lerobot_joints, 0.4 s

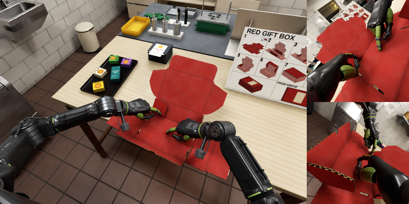R joints 56 36 -62 86 91 -58 -43, 508 -80 850, 3 13 -99, 22 97 14, 0, tips 32 78 95, 29 112 121, 5 40 64, -10 38 59, -22 37 54. L joints 48 40 -57 103 45 -52 19, 538 101 865, 18 -11 -98, -79 57 -21, 0, tips 32 -78 94, 30 -110 121, 6 -40 64, -10 -37 59, -22 -38 55. Torso joints 405. Base. Camera 143 -158 1549, 56 31 -77, 42 -91 -5
{"right_j1.pos": 55.8, "right_j2.pos": 36.4, "right_j3.pos": -62.2, "right_j4.pos": 86.1, "right_j5.pos": 91.4, "right_j6.pos": -57.9, "right_j7.pos": -42.7, "right_grip.pos": 0, "right_thumb_x.pos": 32.3, "right_thumb_y.pos": 78.2, "right_thumb_z.pos": 94.8, "right_index_x.pos": 28.9, "right_index_y.pos": 111.7, "right_index_z.pos": 120.5, "right_middle_x.pos": 5.2, "right_middle_y.pos": 40.4, "right_middle_z.pos": 64.4, "right_ring_x.pos": -9.9, "right_ring_y.pos": 37.8, "right_ring_z.pos": 58.5, "right_little_x.pos": -22.2, "right_little_y.pos": 37.1, "right_little_z.pos": 53.9, "left_j1.pos": 47.6, "left_j2.pos": 40.3, "left_j3.pos": -57.2, "left_j4.pos": 103.1, "left_j5.pos": 44.6, "left_j6.pos": -51.5, "left_j7.pos": 19.5, "left_grip.pos": 0, "left_thumb_x.pos": 32.2, "left_thumb_y.pos": -78.2, "left_thumb_z.pos": 94.3, "left_index_x.pos": 30.5, "left_index_y.pos": -109.9, "left_index_z.pos": 121.3, "left_middle_x.pos": 5.7, "left_middle_y.pos": -40.1, "left_middle_z.pos": 64.2, "left_ring_x.pos": -10.0, "left_ring_y.pos": -37.4, "left_ring_z.pos": 58.9, "left_little_x.pos": -22.3, "left_little_y.pos": -37.7, "left_little_z.pos": 54.9, "t1.pos": 404.6, "forward.pos": 0.0, "left.pos": 0.0, "turn_left.pos": 0.0}

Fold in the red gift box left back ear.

{"right_j1.pos": 56.3, "right_j2.pos": 35.8, "right_j3.pos": -64.0, "right_j4.pos": 85.5, "right_j5.pos": 88.8, "right_j6.pos": -58.8, "right_j7.pos": -41.3, "right_grip.pos": 0, "right_thumb_x.pos": 32.3, "right_thumb_y.pos": 78.2, "right_thumb_z.pos": 94.8, "right_index_x.pos": 25.9, "right_index_y.pos": 91.7, "right_index_z.pos": 125.5, "right_middle_x.pos": 5.2, "right_middle_y.pos": 40.4, "right_middle_z.pos": 64.3, "right_ring_x.pos": -10.0, "right_ring_y.pos": 37.1, "right_ring_z.pos": 58.9, "right_little_x.pos": -22.0, "right_little_y.pos": 37.0, "right_little_z.pos": 53.9, "left_j1.pos": 49.9, "left_j2.pos": 46.2, "left_j3.pos": -56.5, "left_j4.pos": 106.4, "left_j5.pos": 56.2, "left_j6.pos": -50.7, "left_j7.pos": 10.5, "left_grip.pos": 0, "left_thumb_x.pos": 32.5, "left_thumb_y.pos": -78.1, "left_thumb_z.pos": 94.1, "left_index_x.pos": 29.2, "left_index_y.pos": -110.8, "left_index_z.pos": 120.8, "left_middle_x.pos": 5.6, "left_middle_y.pos": -40.9, "left_middle_z.pos": 64.6, "left_ring_x.pos": -10.1, "left_ring_y.pos": -37.5, "left_ring_z.pos": 58.8, "left_little_x.pos": -22.1, "left_little_y.pos": -37.7, "left_little_z.pos": 54.8, "t1.pos": 404.3, "forward.pos": 0.1, "left.pos": -0.1, "turn_left.pos": 0.0}
